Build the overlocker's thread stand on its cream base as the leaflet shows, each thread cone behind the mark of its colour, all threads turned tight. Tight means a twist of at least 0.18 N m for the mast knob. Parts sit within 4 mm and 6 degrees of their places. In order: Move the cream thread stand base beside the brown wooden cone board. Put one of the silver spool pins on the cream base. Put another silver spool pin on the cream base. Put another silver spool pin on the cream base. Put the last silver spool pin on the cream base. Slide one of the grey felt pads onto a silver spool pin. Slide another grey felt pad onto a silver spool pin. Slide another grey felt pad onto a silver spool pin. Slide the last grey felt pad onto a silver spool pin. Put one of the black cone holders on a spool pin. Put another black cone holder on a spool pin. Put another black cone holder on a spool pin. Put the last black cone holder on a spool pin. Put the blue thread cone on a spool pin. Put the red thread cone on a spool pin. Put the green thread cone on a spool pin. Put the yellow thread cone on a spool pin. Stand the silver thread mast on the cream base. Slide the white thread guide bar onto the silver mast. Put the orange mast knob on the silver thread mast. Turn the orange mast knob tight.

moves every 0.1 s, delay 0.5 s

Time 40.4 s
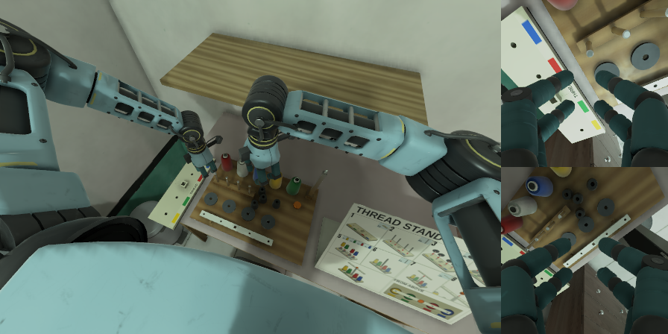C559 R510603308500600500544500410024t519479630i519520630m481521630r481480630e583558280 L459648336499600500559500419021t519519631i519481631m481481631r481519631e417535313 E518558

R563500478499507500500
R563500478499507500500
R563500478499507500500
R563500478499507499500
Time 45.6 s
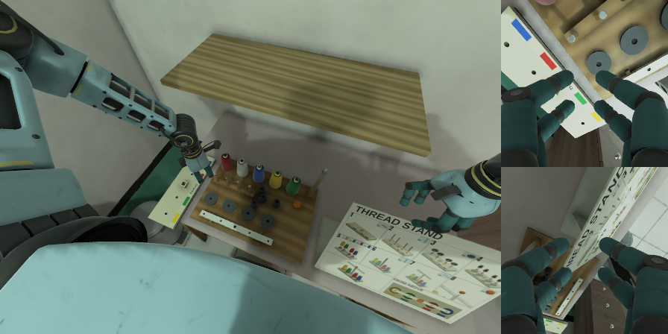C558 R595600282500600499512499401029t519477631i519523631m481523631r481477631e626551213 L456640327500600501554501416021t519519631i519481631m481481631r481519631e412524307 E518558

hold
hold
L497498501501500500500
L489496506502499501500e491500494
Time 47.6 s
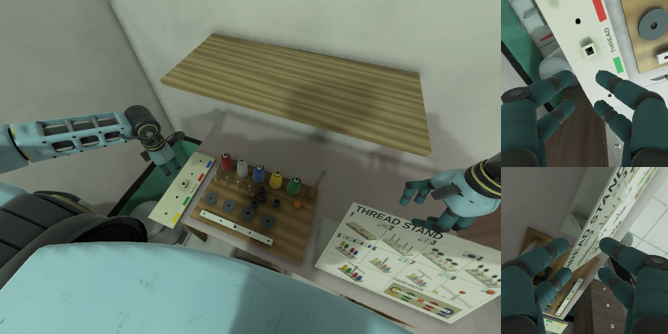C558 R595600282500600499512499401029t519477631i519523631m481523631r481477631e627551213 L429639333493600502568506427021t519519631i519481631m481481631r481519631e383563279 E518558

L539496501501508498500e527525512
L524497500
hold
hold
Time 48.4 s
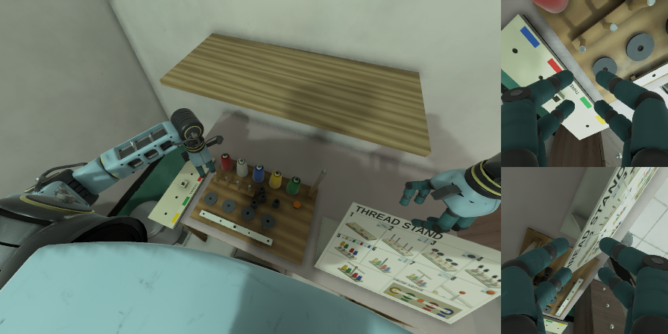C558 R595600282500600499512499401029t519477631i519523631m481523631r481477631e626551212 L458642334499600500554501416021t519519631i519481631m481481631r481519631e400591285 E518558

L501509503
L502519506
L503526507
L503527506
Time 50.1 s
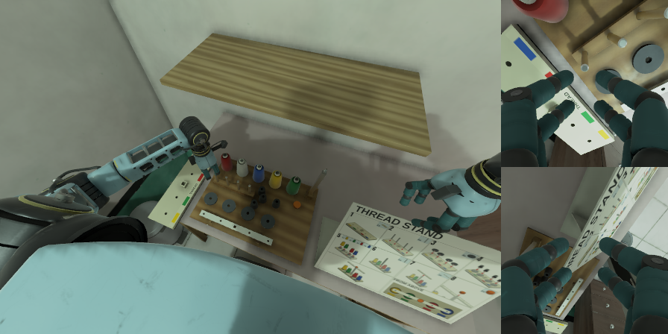C559 R595600282500600499512499401029t519477631i519523631m481523631r481477631e626551212 L460651337500600500554500416021t519519631i519481631m481481631r481519631e404595284 E518558

hold
hold
hold
L499511499
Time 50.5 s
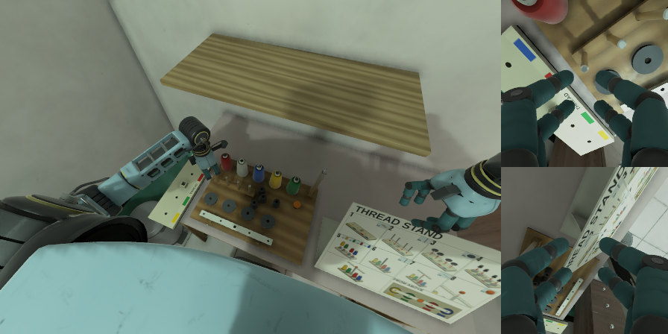C558 R595600282500600499512499401029t519477631i519523631m481523631r481477631e626551213 L460651337500600500554500416021t519519631i519481631m481481631r481519631e409602280 E518558

L499523499e498498501
L499535499
L499539499
L499537499
L499532499
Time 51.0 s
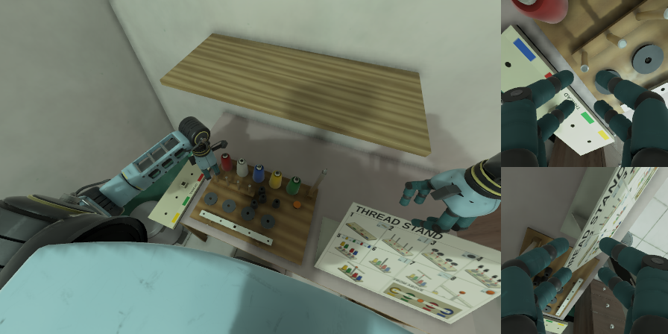C558 R595600282500600499512499401029t519477631i519523631m481523631r481477631e626551212 L460651337500600500554500416021t519519631i519481631m481481631r481519631e409602280 E518558

L499521498
hold
hold
Lt500494500i500505500m500505500r500494500
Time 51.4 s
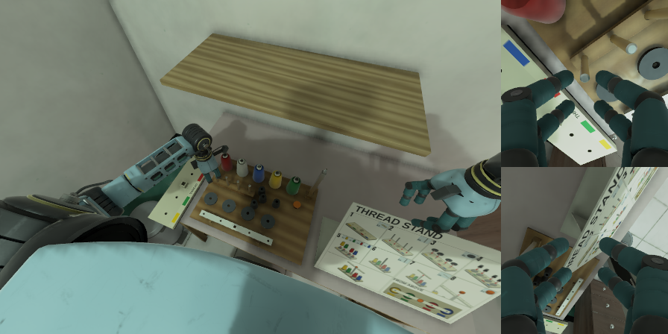C558 R595600282500600499512499401029t519477631i519523631m481523631r481477631e626551212 L460661337500600500554500416021t519519631i519481631m481481631r481519631e409603280 E518558

hold
L500500500t500494500i500506500m500506500
Lt500494500i500506500m500506500r500494500
Lt500494500i500506500m500506500r500494500
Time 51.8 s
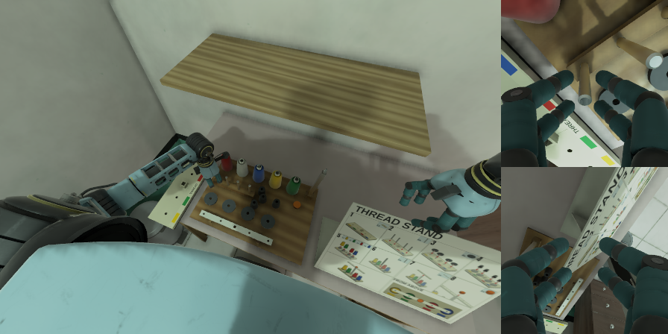C558 R595600282500600499512499401029t519477631i519523631m481523631r481477631e626551212 L460668337500600500554500416021t519519631i519481631m481481631r481519631e410603279 E518558

Lt500494500i500506500m500506500r500494500
Lt500500499i500501499m500506500r500494500
L499500499t500498499i500504499m500504500r500497500
Lt500493497i500509496m500505497r500495497
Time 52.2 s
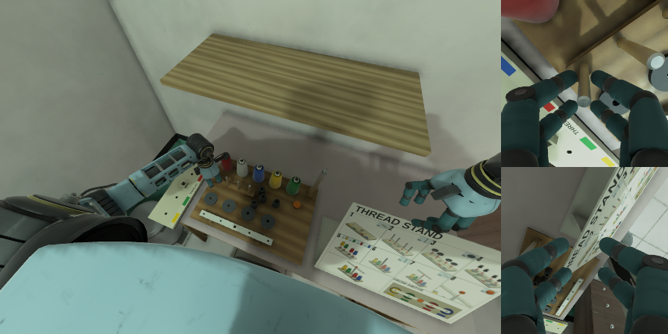C558 R595600282500600499512499401029t519477631i519523631m481523631r481477631e626551212 L460668337500600500554500416010t519513632i519486631m481486631r481513631e410603279 E518558

Lt500489496i500513495m500509495r500491495
Lt500490496
hold
Lt500492497
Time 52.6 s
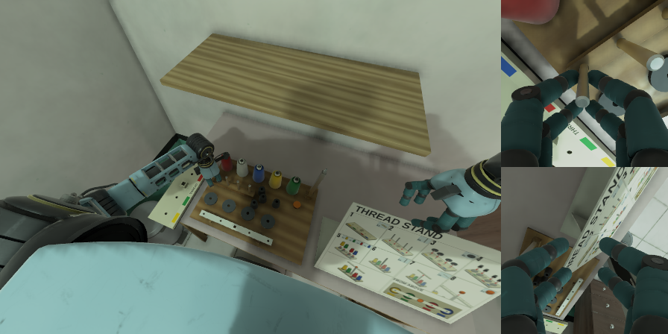C558 R595600282500600499512499401029t519477631i519523631m481523631r481477631e626551213 L460668337500600500554500416007t519511632i519487632m481493632r481507632e410603279 E518558

hold
hold
L499486499
L498473501500499500500
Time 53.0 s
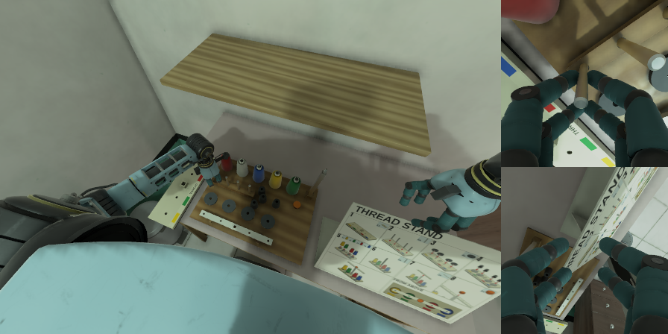C558 R595600282500600499512499401029t519477631i519523631m481523631r481477631e626551213 L460668337500600500554500416005t519509631i519488632m481494630r481506630e410603279 E518558

L491464510500493500500e495494506
L481464521500485500500e497494509
L469477536500475500500e503496512
L459492547499467500500e508496516
L454504554500462500500e514497520
L454511553500462500500
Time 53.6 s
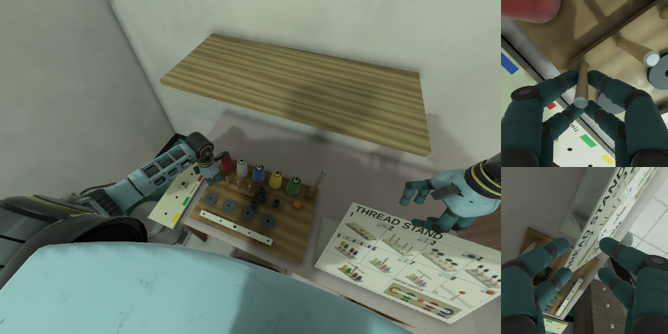C559 R595600282500600499512499401029t519477631i519523631m481523631r481477631e626551212 L459664337500600500555500416005t519509632i519488632m481494630r481506630e409602280 E518558

L462515543501469500500
L474518529501478500500
L485514515
L493509506501494501500
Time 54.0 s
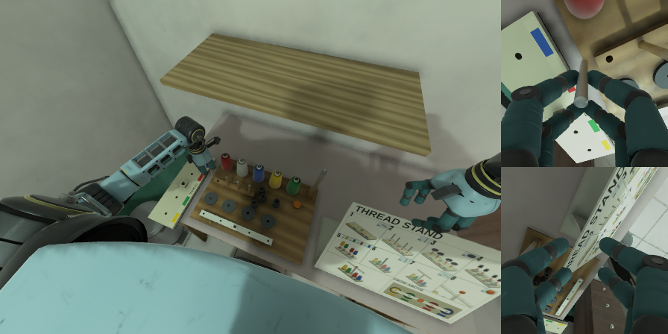C558 R595600282500600499512499401029t519477631i519523631m481523631r481477631e626551213 L451657348500600499574499433005t519509632i519488632m481494630r481506630e410601284 E518558

hold
hold
hold
hold
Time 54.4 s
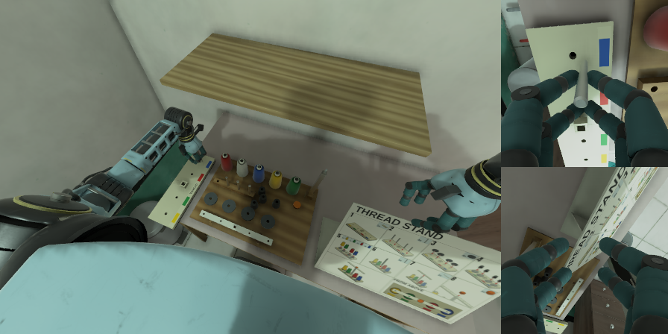C559 R595600281500600499512499401029t519477631i519523631m481523631r481477631e626551212 L440662361501600499591499459005t519509632i519488632m481494630r481506630e414600289 E518558

L500501498501500501500
L500503498502500502500
L500505498502500503500
L500505498501500502500
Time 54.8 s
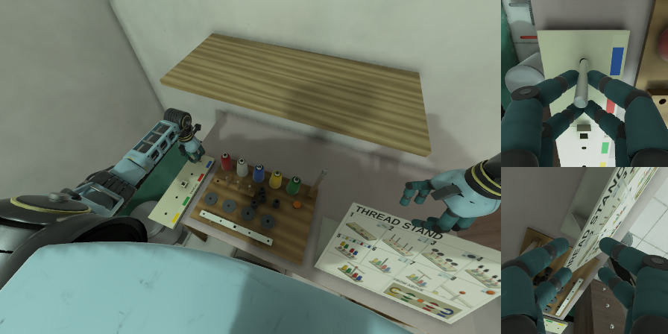C559 R595600282500600499512499401029t519477631i519523631m481523631r481477631e626551212 L438664362500600500593500462005t519509632i519488632m481494630r481506630e415600289 E518558

L500504499
hold
hold
hold
hold
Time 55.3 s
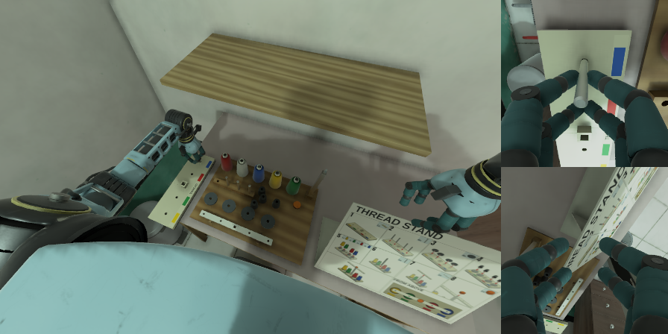C559 R595600282500600499512499401029t519477631i519523631m481523631r481477631e626551212 L438665362499600501593502462005t519509632i519488632m481494630r481506630e415600289 E518558

L499505499
L499510499t500494498i500510496m500506497r500494497
L499510499t500498499i500504499m500502499r500498499
Lt500501500i500499500m500499500r500501500
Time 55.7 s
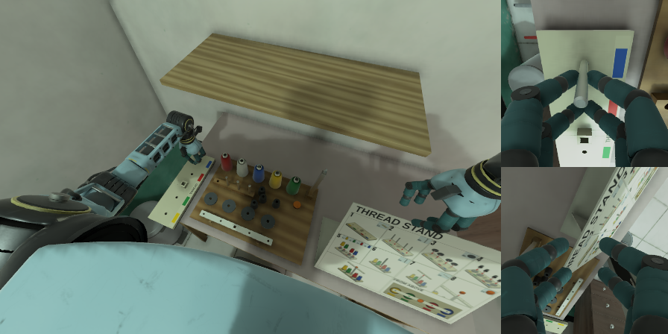C559 R595600282500600499512499401029t519477631i519523631m481523631r481477631e626551212 L439666362498600501593503462005t519509632i519488632m481494630r481506630e415601289 E518558

Lt500503500i500497500m500497500r500503500
L500501499t500505500i500495500m500495500r500505500
Lt500510499i500491499m500490500r500510500
L500500499t500507499i500496499
Lt500504499
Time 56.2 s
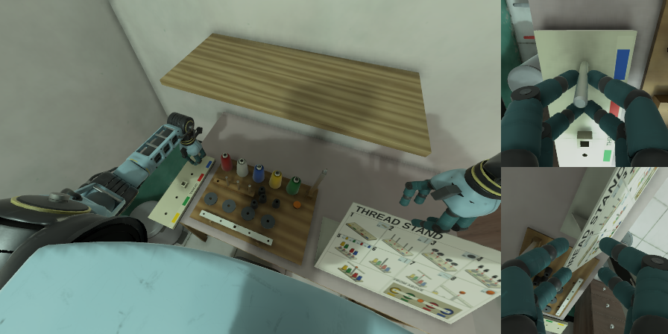C559 R595600282500600499512499401029t519477631i519523631m481523631r481477631e626551212 L438668362498600501593503462006t519510632i519487632m481493631r481506631e416601289 E518558

Li500501499
Lt500499500r500502500
Li500501500
hold
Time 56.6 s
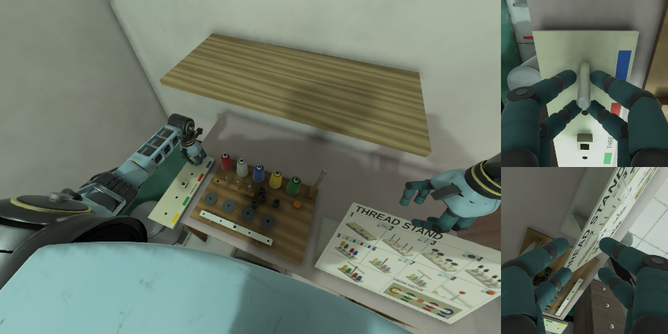C559 R595600282500600499512499401029t519477631i519523631m481523631r481477631e626551212 L438669362498600501593503462019t519517631i519481632m481487631r481513631e416601289 E518558

hold
hold
hold
hold
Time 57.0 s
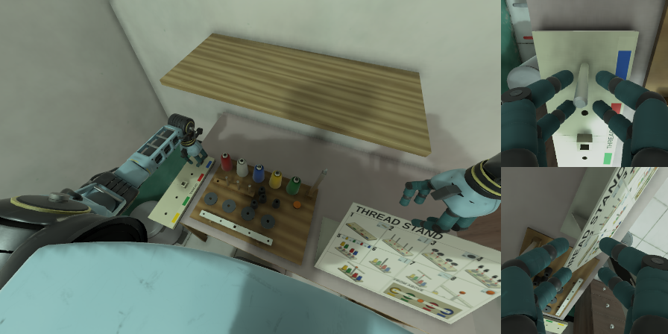C559 R595600282500600499512499401029t519477631i519523631m481523631r481477631e626551212 L438669362498600501593503462021t519518631i519481631m481483631r481518631e416601289 E518558

L500487499
L500473499e494497500
L500455497500501500500e489494499
L501446492500503500500t500501500i500499500m500498500r500501500e485492497
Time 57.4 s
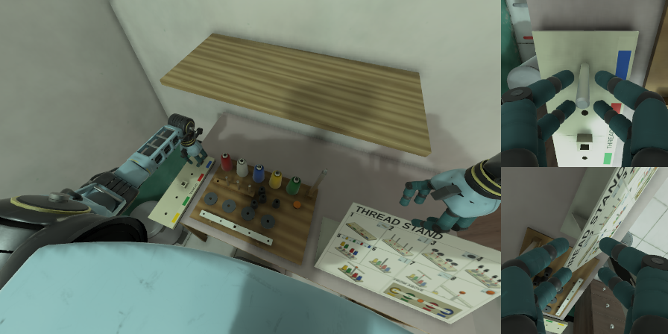C559 R595600282500600499512499401029t519477631i519523631m481523631r481477631e626551212 L438669362498600501593503462020t519518631i519482631m481482631r481518631e416601289 E518558

L505449475500509500500e478493488
L511460456499515499500e473495477
L520476441499522499500e473498471
L531488436498526499500e479501471
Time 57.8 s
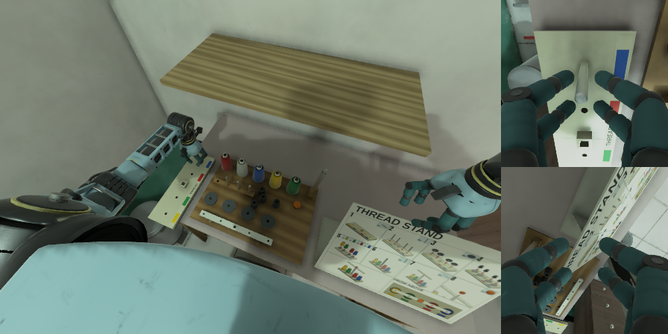C559 R595600282500600499512499401029t519477631i519523631m481523631r481477631e626551212 L439664362498600501593503462020t519518631i519482631m481482631r481518631e414600289 E518558

L545496440498528499500e492505481
L556499449498528499500e502504496
L564500463498528499500e513505511
L566501475498526498500e520503522
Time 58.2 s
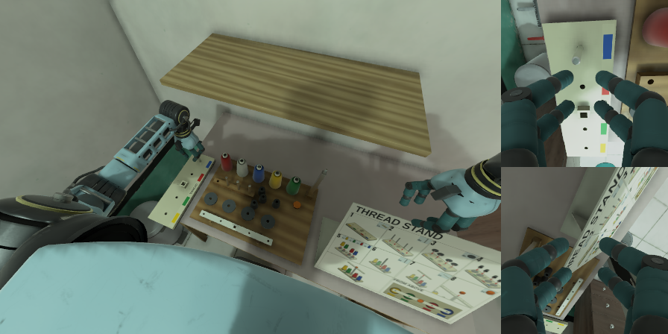C559 R595600281500600499512499401029t519477631i519523631m481523631r481477631e626551212 L440650354498600502589503454021t519519631i519481631m481481631r481519631e407598283 E518558

L554506485498521498500e520501524
L539510491498514499500e517501518
L522510494499508499500
L510507497
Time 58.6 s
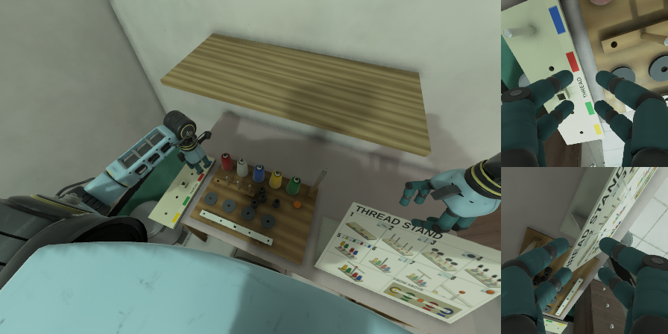C558 R595600282500600499512499401029t519477631i519523631m481523631r481477631e626551213 L454648338499600502572502431022t519519631i519481631m481481631r481519631e405599280 E518558

hold
hold
hold
hold
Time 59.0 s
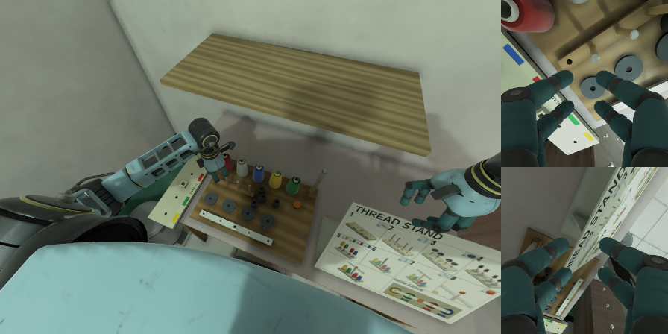C559 R595600282500600499512499401029t519477631i519523631m481523631r481477631e626551212 L470650333500600500556500417022t519519631i519481631m481481631r481519631e410600285 E518558

hold
L499511499
L499523498
L499535498
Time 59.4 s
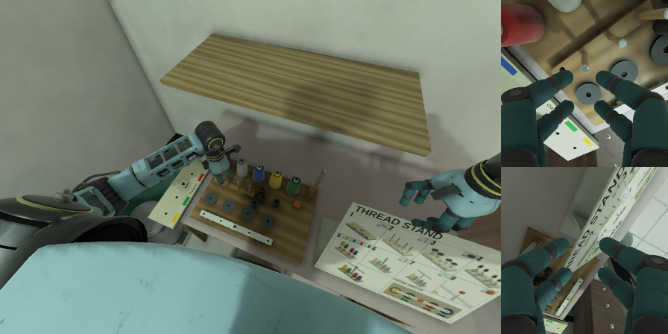C558 R595600282500600499512499401029t519477631i519523631m481523631r481477631e626551212 L471651332500600500554500416022t519519631i519481631m481481631r481519631e411600286 E518558

L499539498
L499537499
L499532499
L499521499
hold
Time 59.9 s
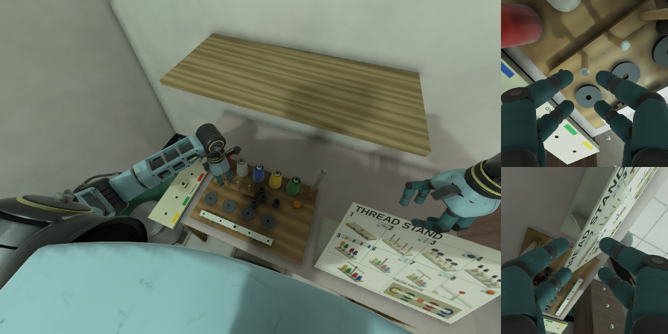C558 R595600282500600499512499401029t519477631i519523631m481523631r481477631e626551212 L471657332500600500554499416022t519519631i519481631m481481631r481519631e411601285 E518558

hold
Lt500495500i500505500m500504500r500496500
hold
Lt500495500i500505500m500504500r500496500
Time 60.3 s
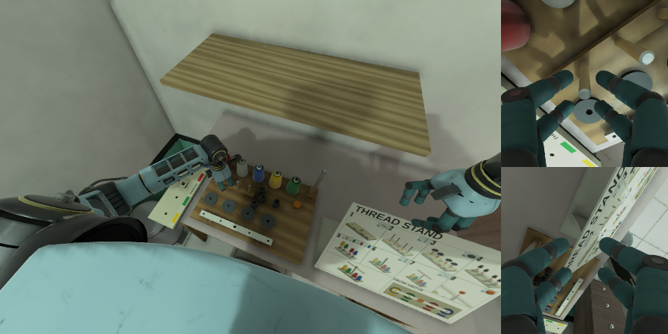C558 R595600282500600499512499401029t519477631i519523631m481523631r481477631e626551212 L471667332500600499554499416022t519519631i519481631m481481631r481519631e413603284 E518558

Lt500495500i500506500m500504500r500496500
Lt500495500i500505500m500504500r500496500
Lt500495500i500506500m500504500r500496500
Lt500501500i500501500m500504500r500496500
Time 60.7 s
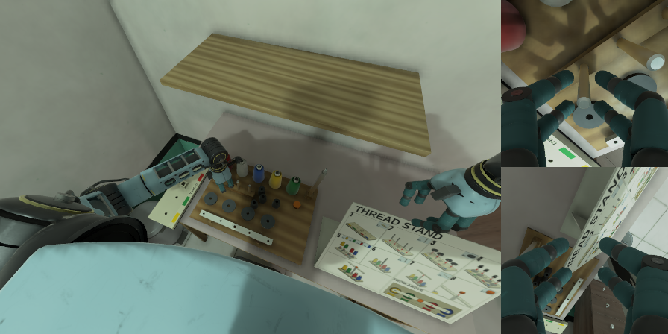C558 R595600282500600499512499401029t519477631i519523631m481523631r481477631e626551212 L471668332500600500554500416015t519515631i519484631m481483631r481517631e413603283 E518558

Lt500501499m500504500r500496500
Lm500504500r500496500
Lt500499500m500504500r500496500
Lt500501500m500504500r500496500
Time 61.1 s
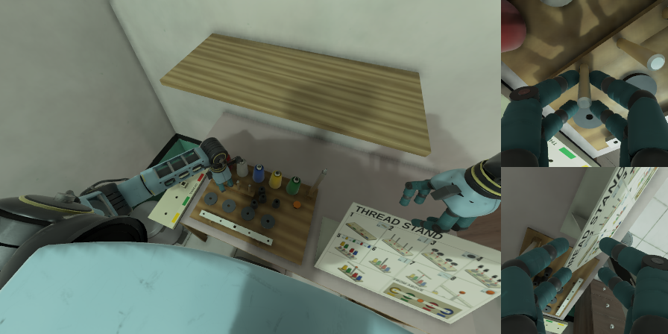C558 R595600282500600499512499401029t519477631i519523631m481523631r481477631e626551212 L471668332500600500554500416007t519511632i519488632m481488631r481512631e413603283 E518558

Lm500504500r500496500
Lt500498499i500506498m500503499r500497499
Lt500493498i500511496m500507496r500492496
Li500512495m500509495r500491495
Lt500493498
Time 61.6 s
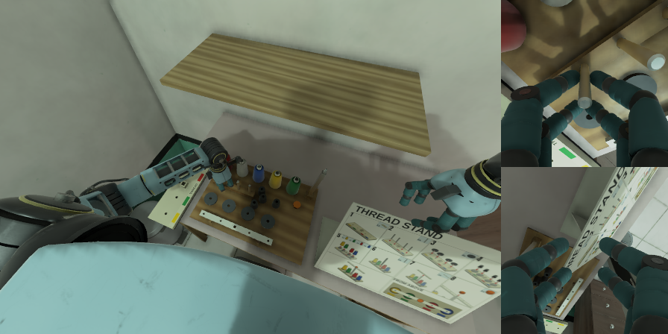C558 R595600282500600499512499401029t519477631i519523631m481523631r481477631e626551212 L471668332500600500554500416008t519512631i519488632m481492631r481507631e413603283 E518558

hold
hold
L500487499e499500500
L498474500500499500500e496497501
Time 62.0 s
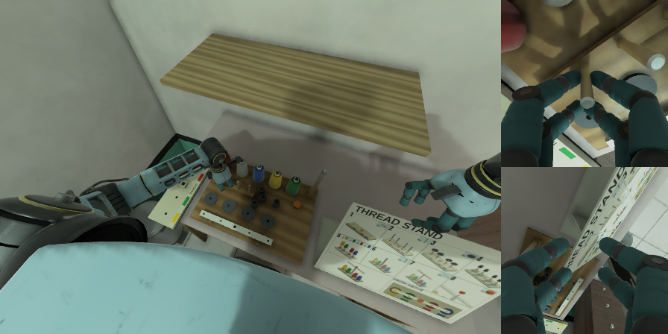C558 R595600282500600499512499401029t519477631i519523631m481523631r481477631e626551212 L471668332500600500554500416005t519511631i519490631m481494630r481506630e413603283 E518558

L488462503500494500500
L474459507500488500500
L456469513500478500500
L440483518500471500500e471483490
L430495521499465500500e471484486
L426501522500463500500e474485485
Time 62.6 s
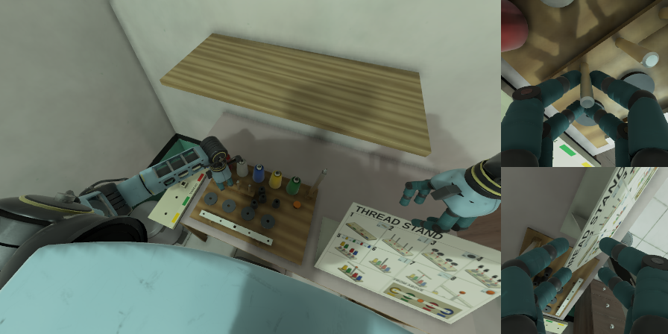C559 R595600282500600499512499401029t519477631i519523631m481523631r481477631e626551212 L471664332500600500555500416005t519511631i519490631m481494630r481506630e412602283 E518558

L428507521500464500500e480488487
L435514519500467501500
L452520514500476501500
L470524508500485501500
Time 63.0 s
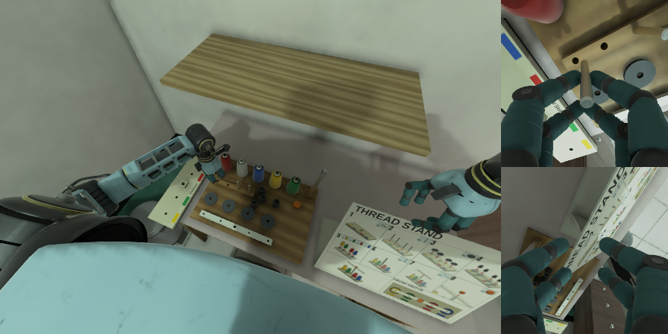C558 R595600282500600499512499401029t519477631i519523631m481523631r481477631e626551212 L458655336501600500572499430005t519511631i519490631m481494630r481506630e403597281 E518558

L485519503
L494512500501497501500
hold
hold
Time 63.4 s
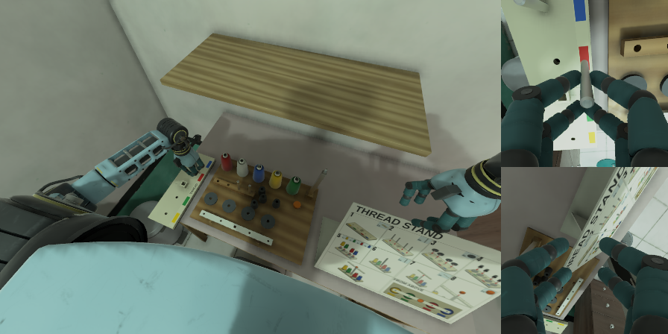C558 R595600282500600499512499401029t519477631i519523631m481523631r481477631e626551212 L437658343501600499592499461005t519511631i519490631m481494630r481506630e398594277 E518558

hold
hold
L500501499500500499500
L499503499500500498500
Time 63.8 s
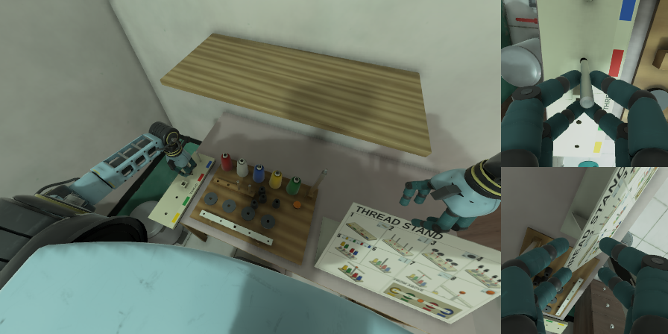C559 R595600282500600499512499401029t519477631i519523631m481523631r481477631e626551212 L432663344501600499595499470005t519511631i519490631m481494630r481506630e398595277 E518558

L499505499
L499506499
L500505499
hold
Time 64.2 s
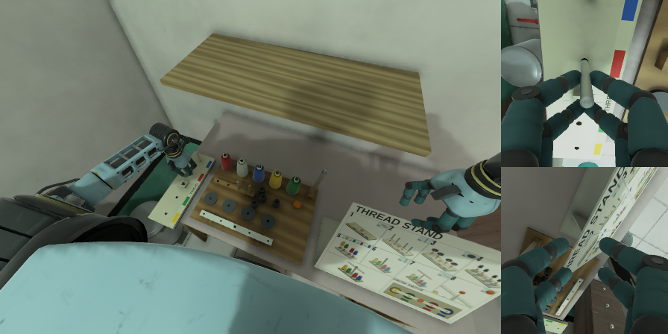C558 R595600282500600499512499401029t519477631i519523631m481523631r481477631e626551212 L432664344500600500596500470005t519511631i519490631m481494630r481506630e398595277 E518558

hold
hold
hold
L499505499
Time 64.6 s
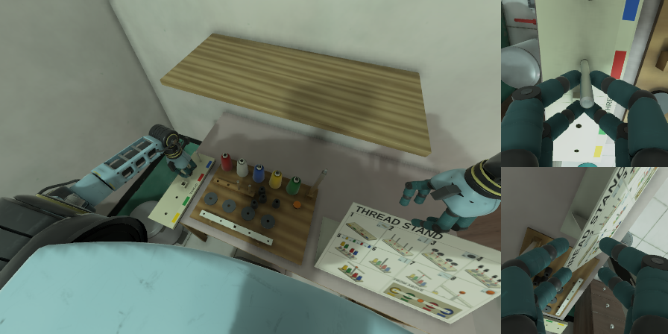C558 R595600282500600499512499401029t519477631i519523631m481523631r481477631e626551212 L432666344502600500596498470005t519511631i519490631m481494630r481506630e399595276 E518558

L499510498t500495498i500507497m500506497r500494497
L500510498t500498499i500503499m500502499r500498499
Lt500501500i500499500m500499500r500501500
Lt500503500i500497500m500497500r500503500
Lt500505500i500495500m500495500r500505500
